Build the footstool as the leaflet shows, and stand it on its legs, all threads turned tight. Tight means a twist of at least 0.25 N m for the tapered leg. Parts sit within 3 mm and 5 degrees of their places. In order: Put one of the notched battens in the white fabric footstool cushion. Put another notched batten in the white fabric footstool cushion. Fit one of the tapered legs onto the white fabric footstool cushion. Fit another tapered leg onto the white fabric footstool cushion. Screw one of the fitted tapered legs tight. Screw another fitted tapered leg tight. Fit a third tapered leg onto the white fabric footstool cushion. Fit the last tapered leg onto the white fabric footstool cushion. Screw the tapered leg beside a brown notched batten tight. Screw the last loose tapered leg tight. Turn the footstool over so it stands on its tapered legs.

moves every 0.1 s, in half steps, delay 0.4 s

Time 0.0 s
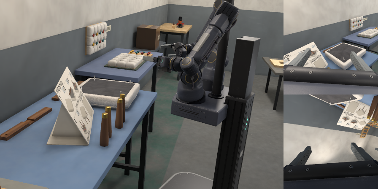C519 R543606771407507463537530412110e629532782 L520594652430507571570526567110e603533645

hold
R500494500e500494500 L500494500e500494500
R500480500e500480500 L500480500e500480500
R500464500e500464500 L501464499e500464500
R501456499e499456501 L501456499e499456499
R501460499e497460503 L500460500e497458497
R500474500e497474503 L500474500e497472497
R500490500
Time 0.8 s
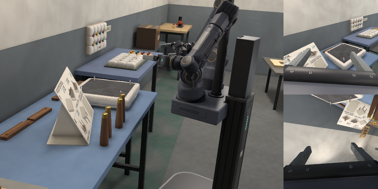C519 R543604771407507463537530412110e629530782 L520591652430508571570526567110e603532645

hold
hold
hold
hold
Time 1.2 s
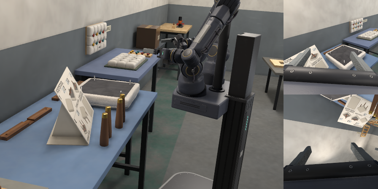C519 R543597771407507463537530412110e629522782 L520585652430508571570526567110e602523645

B500504500
B500510499
B500519498
B500528497
B500536497
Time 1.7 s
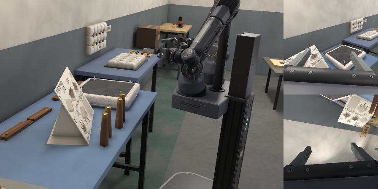C519 R543597771407507463537530412110e629522782 L520584652430508571570526567110e602523644

B500544496
B500550496
B501557495
B501562494
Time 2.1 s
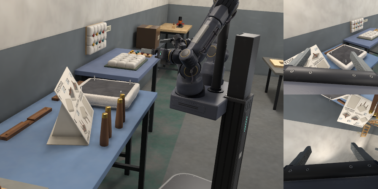C519 R540597766407507463537530412110e626522776 L516584647430508571570526566110e599523639

B500567494
B500571494
B500572494
B501573493
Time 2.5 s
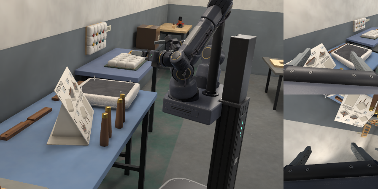C519 R529597747407507465536530412110e613522753 L503584629431508572571526565110e583523617

B501574493
B501575493
B500572493
B500571494
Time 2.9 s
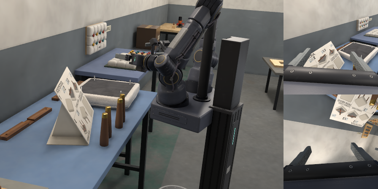C519 R515597727406507466534530411110e601522735 L488585609432507573572526564110e570523598

B500568494
B500564494
B500557494
B501552495
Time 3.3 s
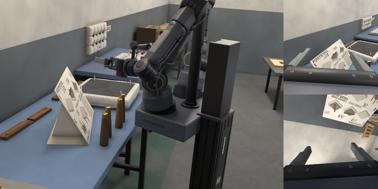C519 R499597703405507468532530410110e586522709 L469585586434508574573526563110e552523574

B501545496
B500538497
B500530498
B500520498
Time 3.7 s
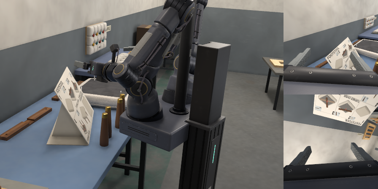C519 R485597683405507470531530410110e572522687 L453585566435507576574526562110e535523553

B500511499
hold
hold
hold
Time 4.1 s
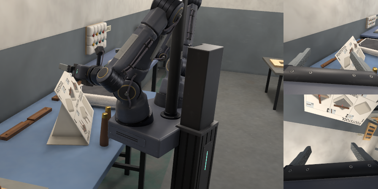C519 R476597670405507471530530410110e563522674 L443585553436507576575526561110e525523540

hold
hold
R504500501500490500500 L494484506499502499460
R508500506500480500500 L487472516497502497460
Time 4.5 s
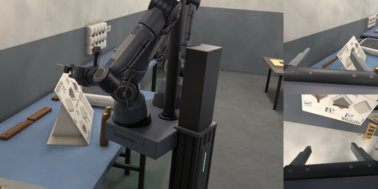C519 R475597668405507471530530409110e561522672 L442584552436508576575526561110e523523538

R516498513500466500500 L470478535496506496460
R520498514500458500500 L452496554493510493460
R517502511500462500500 L436518569492514489471
R513502507500472500500 L425536580487514487500
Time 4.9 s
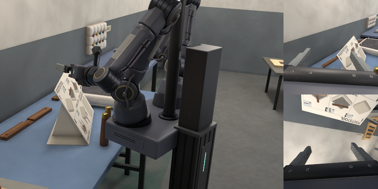C519 R475597668406507467534530411110e560523673 L441583553436508577576526560110e525524540

R507500504500484500500 L423550582487514487500
L426556582489514489500
R500498500500500500500 L428560580487514490500
L429564579486514489500
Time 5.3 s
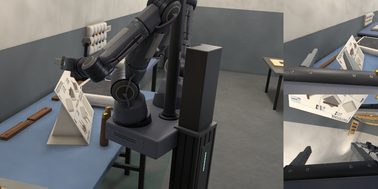C519 R479597671416507446554530421110e557525678 L432582562442515580581524554063e520522538

L429566579486514489500
L428568580484516490500
L430570580484516490500
L432570579484516490500
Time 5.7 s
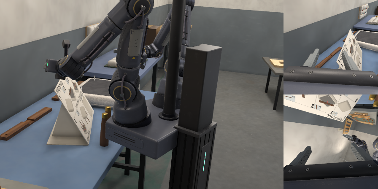C519 R479597672420507440559530425110e556526680 L416593579452527584588521543063e496519532

L436572578483516491500
L438574576482516490500
L440578576480518491500
L445580575479518490500
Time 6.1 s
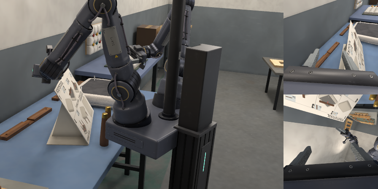C519 R479597672420507440559530425110e556526680 L402607596465539585594518531063e468521537

L447584575477520491500
L450586572476520493500
L453590572476522493500
L459594572473522493500
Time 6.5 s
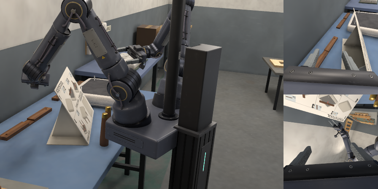C519 R479597672420507440559530425110e556526680 L388622612478551583598514517063e446529548

L463596571473522493500
L467594566473522496500
L469594565475522497500
L470586561476522499500
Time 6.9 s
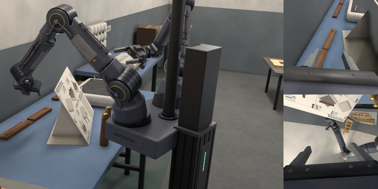C519 R479597672420507440559530425110e556526680 L378639627494565576600509500063e430542565

L477570548482516499500
L487548532487510499500
L493524516493504501500
hold
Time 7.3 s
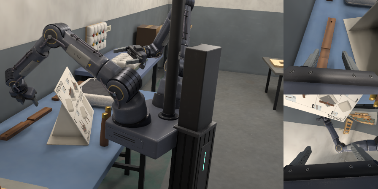C519 R479597672420507440559530425110e556525680 L370659642508578562599503483063e421562585

hold
hold
hold
hold
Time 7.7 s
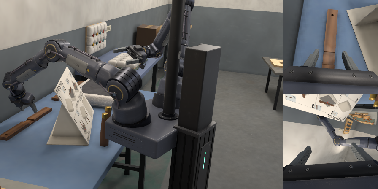C519 R479597672420507440559530425110e556525679 L367670649515584553597499474063e419578595

R503498497 L503498497
L503496497
hold
hold
hold
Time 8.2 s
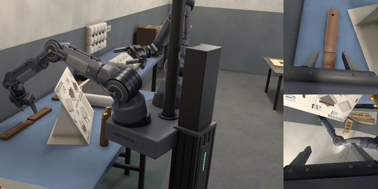C519 R479597672420507440559530425110e556525679 L366670649514584553597500475063e419577595

L503514511
L506530523
R501498499 L510552535501502499500
L510558538
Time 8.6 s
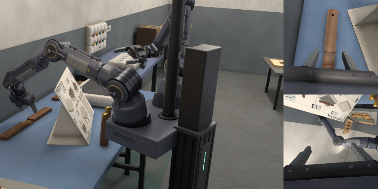C519 R479597672420507440559530425110e556525679 L367670649514584553597500475063e419577595

L511554531
L508536523501498501466
L506518511
hold
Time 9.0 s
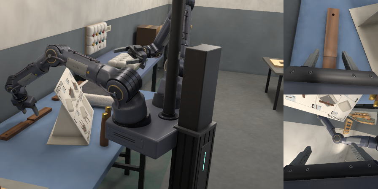C519 R479597672420507440559530425110e556525679 L368678655515584553596499474063e419583597

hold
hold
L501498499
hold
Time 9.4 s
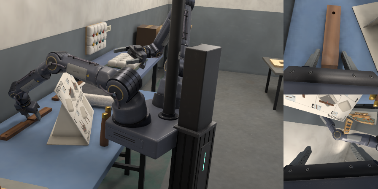C519 R479597672420507440559530425110e556525679 L369685659514583553597500474045e419591600

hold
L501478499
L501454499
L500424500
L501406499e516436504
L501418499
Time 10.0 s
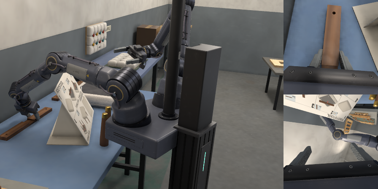C519 R479597672420507440559530425110e556525679 L369685659514583553597500474043e419591600

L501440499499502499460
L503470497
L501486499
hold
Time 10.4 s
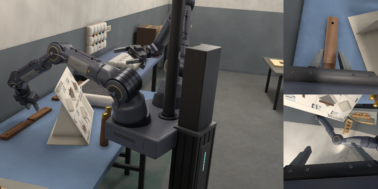C519 R480597672420507440559530425110e556525679 L369669659514583554597500475033e421581599

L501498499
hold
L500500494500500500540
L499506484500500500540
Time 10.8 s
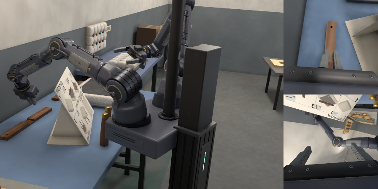C519 R479597672420507440559530425110e556525679 L369664659515584553597499474003e422576600

L494514472500500500540
L492522458501498501540
L489526452501498501540
L490522456499500501531
L493514470
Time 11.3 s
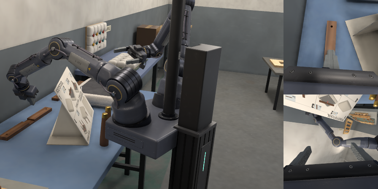C519 R480597672420507440559530425110e556525679 L368664658515584553597499474003e422576599

L499506487500500500500
hold
L501498499
hold
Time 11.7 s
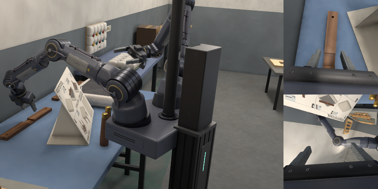C519 R479597671420507440559530425110e556525679 L366669649514584553597500474061e419577595

L501504501
L506520511
L507540524
L511556534
L510558535
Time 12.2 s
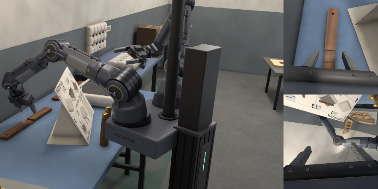C519 R479597672420507440559530425110e556525679 L366670648514584553597500474063e419577594

L510544527
L507528518500498500466
L503512508
L503504503
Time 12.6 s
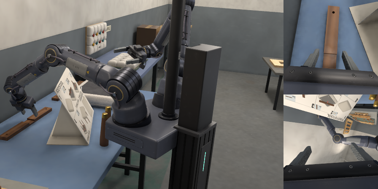C519 R479597672420507440559530425110e556525679 L367678652514584553597500474063e418584597

hold
hold
hold
hold
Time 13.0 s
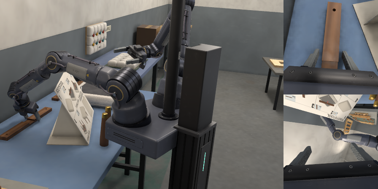C519 R479597672420507440559530425110e556525679 L368685657514584553597499475063e419591599

hold
L501476499
L501452499
L500418500
L501402499
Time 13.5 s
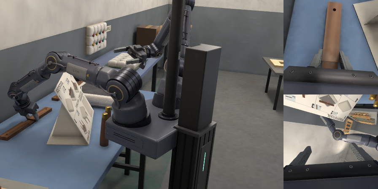C519 R479597672420507440559530425110e556525679 L368685657514584553597500475043e419591599

L501410499
L503434497
L501466499
hold
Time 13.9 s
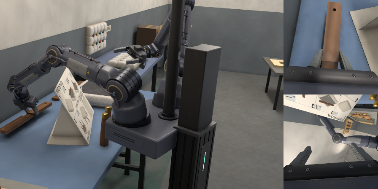C519 R479597672420507440559530425110e556525679 L368674657514584553597500475043e419584599

L501498499
hold
B500499501
B500493505
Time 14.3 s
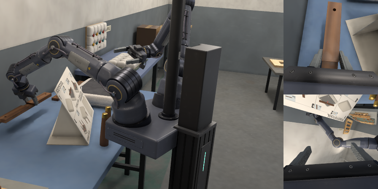C519 R479597672420507440559530425110e556525679 L368663657514584553597500475043e422574598

B501481514
B501466525
L506496503499500501500 B502453535
L506496503 B503444542
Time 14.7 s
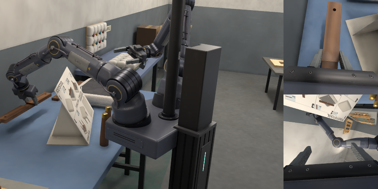C519 R479597672420507440559530425110e556525679 L368663657514584553597500475043e422574598

B504437547
B504434549
B503437547
B503441544
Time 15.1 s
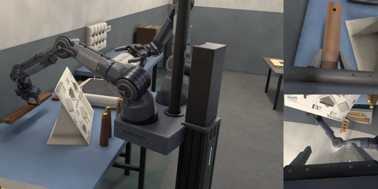C519 R482597679425507434564530430110e557525690 L372663656510584554599500483043e429574601

B503449539
B502461530
B501475519
B501488509
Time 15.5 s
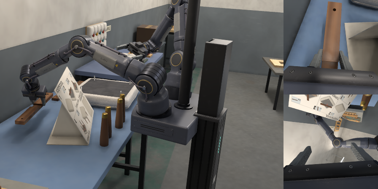C519 R484597694435507425573530439110e557525715 L378663656502584554600500496043e442574608

B503491507
B507484513
B513470523
B519458532
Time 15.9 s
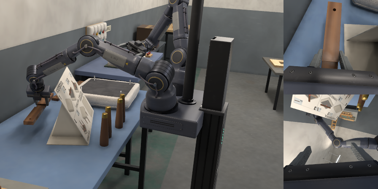C519 R484597702441507420578530445110e555525730 L382663656498584554600500504043e450574614

B524448540
B526443544
B527441546
B528442546
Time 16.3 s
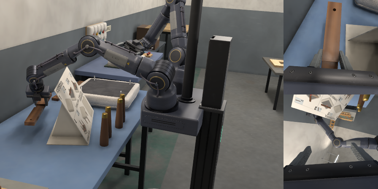C519 R481597706444507417580530449110e552525737 L380663656495584555600500509043e450574617

B526445544
B523450540
B518459532
B514470523
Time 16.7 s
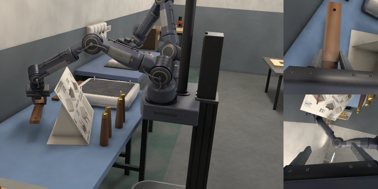C519 R468597724457507410587530460110e533525766 L376663660488584553597500523043e451574632

B508482514
hold
hold
hold
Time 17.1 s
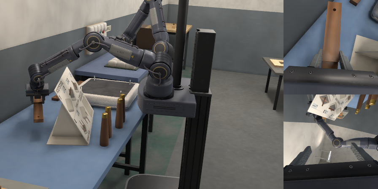C519 R460597734465507407590530468110e521525780 L374663661483584552595500531043e451574639

hold
hold
hold
hold
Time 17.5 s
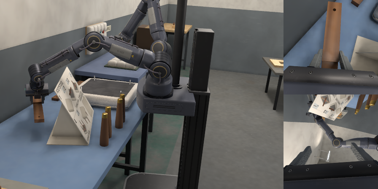C519 R458597734467507406591530470110e518525783 L373662661482584552594500533043e451573641

R489510503510502499460
R470526510521504496460
R448548518538508493460
R428566527552512490500
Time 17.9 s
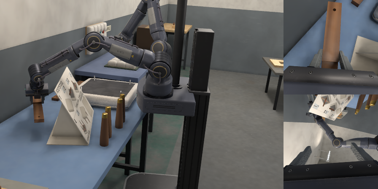C519 R458597735466507406591530470110e518525784 L373663661482584551594500533043e451574641

R412580534562514486500
R405586538568516483468
R405588544571516480500
R405588549572516479500
